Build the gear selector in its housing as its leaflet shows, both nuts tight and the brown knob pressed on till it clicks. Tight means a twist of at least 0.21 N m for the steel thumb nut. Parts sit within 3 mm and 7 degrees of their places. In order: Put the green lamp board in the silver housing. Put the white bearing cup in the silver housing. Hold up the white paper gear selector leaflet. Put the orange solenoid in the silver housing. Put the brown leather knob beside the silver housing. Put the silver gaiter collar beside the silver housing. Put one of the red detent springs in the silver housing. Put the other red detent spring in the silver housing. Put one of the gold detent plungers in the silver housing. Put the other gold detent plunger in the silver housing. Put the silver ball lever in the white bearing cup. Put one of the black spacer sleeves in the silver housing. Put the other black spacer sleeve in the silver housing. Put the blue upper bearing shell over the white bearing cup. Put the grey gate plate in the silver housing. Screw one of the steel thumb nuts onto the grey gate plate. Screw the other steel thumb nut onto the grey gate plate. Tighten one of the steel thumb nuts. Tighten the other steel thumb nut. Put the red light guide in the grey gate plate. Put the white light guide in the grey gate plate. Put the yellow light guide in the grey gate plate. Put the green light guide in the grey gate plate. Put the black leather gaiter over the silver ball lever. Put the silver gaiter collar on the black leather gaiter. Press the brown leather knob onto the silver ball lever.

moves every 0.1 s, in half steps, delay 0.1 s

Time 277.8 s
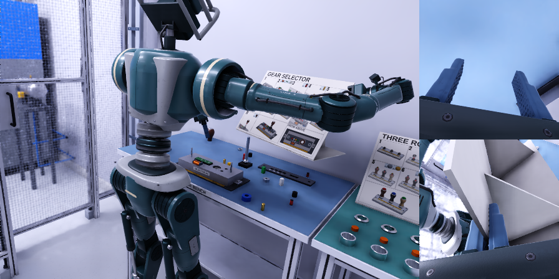C518 R606541505431536563571550549003e581534432 L503612615531595503511499401064e418527618

L512492605502464499500
L512494605502464499500
L511496603500466500500
L510496604500466500500
L511494603502466499500
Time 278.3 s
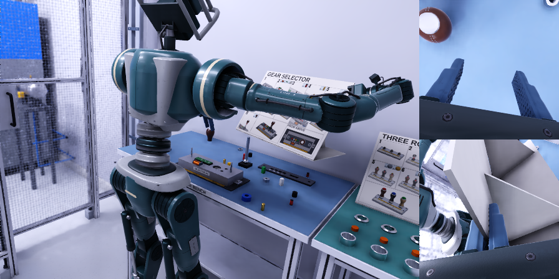C518 R606541505431537563571550549003e581535432 L505611644528595513543500410064e423529619

L510494596502468499500
L508496574500476500500
L504498549501484502500
L502498524503492500500
hold
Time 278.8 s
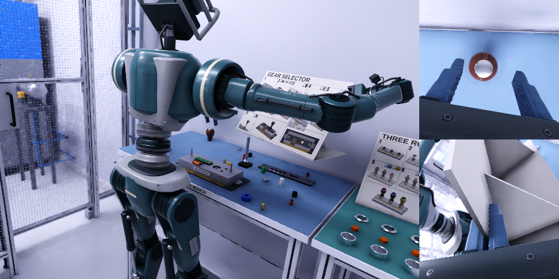C518 R606541505431537563571550549003e581535432 L508610666523595519565500424064e434533618

L498500501
hold
L500502500
L496518498
L492538496
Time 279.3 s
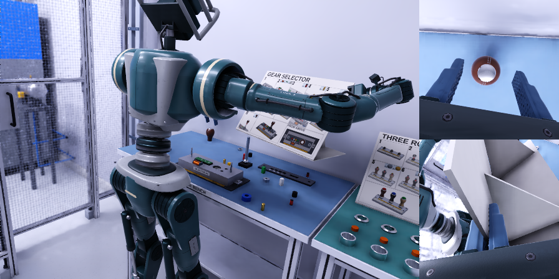C518 R606541505431537563571550549003e581535432 L508610667523595520565500424064e434533618

L493548498
L499550498500498500500
L500546500e519520497
L501538502500500500460
L500522500500500500460
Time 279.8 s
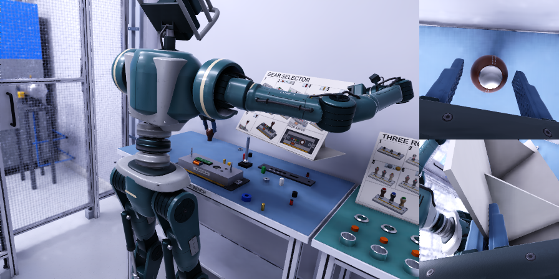C518 R606541505431537563571550549003e581535432 L506622667523595520566500425064e437539618

L499508498500500500460
L498500501500500500460
L497498500500500500490
L495484491500504500490
L490470479500512500490
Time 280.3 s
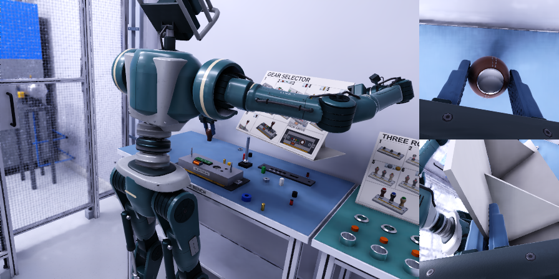C518 R606541505431537563571550549003e581535432 L506625667523595520566500425048e437540617

L477476448500526500500
L464492418500538500500
L458500404500546500500
L456500401500550500500
L455502400500550500500
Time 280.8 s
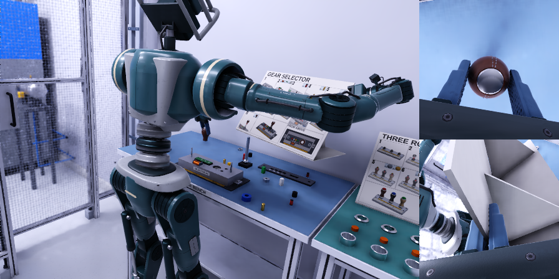C518 R606541505431537563571550549003e581535432 L499621651528595514543501410048e422534619

L455502397499550498500e438490492
L456502398499548498500e448488491
L455502400500550500500e451496489
L455502400498550501500e450502487
L453502398498550501500e456500488
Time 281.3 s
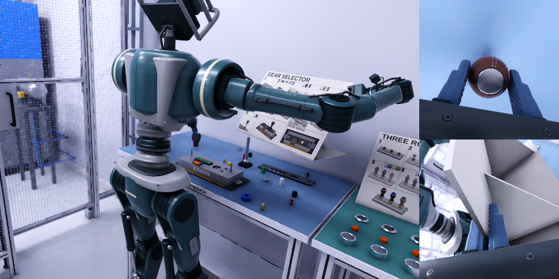C518 R606541505431537563571550549003e581535432 L487621624531595500498501400048e405532616

L453502401500548500500e464498488
L454502402500548500500e464508486
L459502414500542500500e467516486
L465504427498536501500e475514489
L478506453498524501500
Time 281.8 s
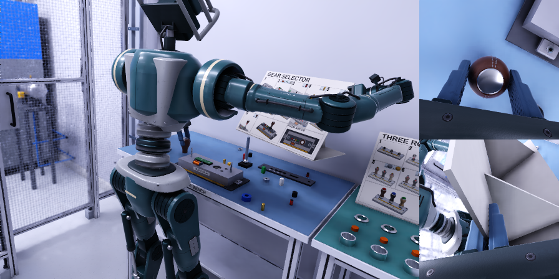C518 R606541505431537563571550549003e581535432 L475622597528595487454501411048e394533613

L489510475500512500500
L495514491500504500500
L497516497
L500510500
hold
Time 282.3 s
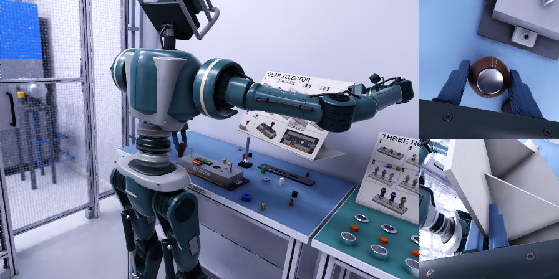C518 R606541505431537563571550549003e581534432 L472625590525595483444500417048e393535612

hold
L500502500500500500510
L500502500500500500508
hold
hold
